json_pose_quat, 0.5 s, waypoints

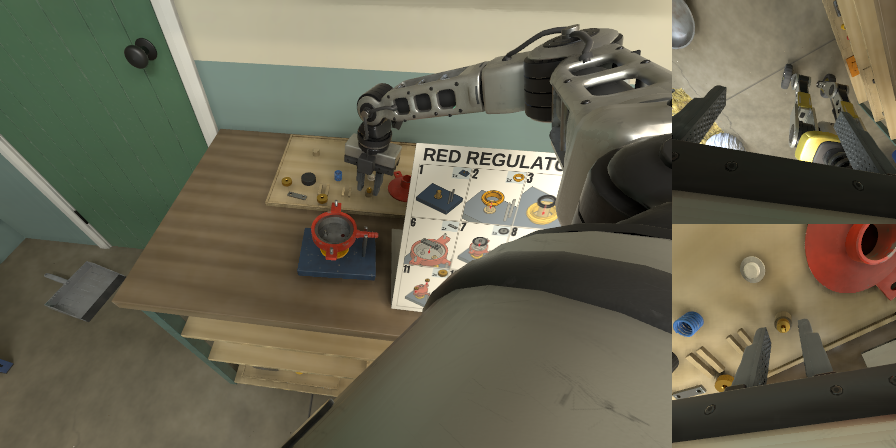R 445 -449 839, 0 0 -100, -91 -41 0, 29. L 292 278 1247, 0 0 -100, 0 -100 0, 110. Base. Head -41 51. Camera 98 -50 1342, 48 -41 -77, -65 -76 0
{"right": {"position": [0.445, -0.449, 0.839], "rotation": [0.001, 0.840, -0.543, -0.002], "gripper": 0.029}, "left": {"position": [0.292, 0.278, 1.247], "rotation": [0.000, -1.000, 0.000, 0.000], "gripper": 0.110}, "base": [0.000, 0.000, 0.000], "head": [-0.708, 0.886]}

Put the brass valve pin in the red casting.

{"right": {"position": [0.445, -0.449, 0.833], "rotation": [0.001, 0.840, -0.543, -0.001]}, "left": {"position": [0.292, 0.279, 1.247]}}
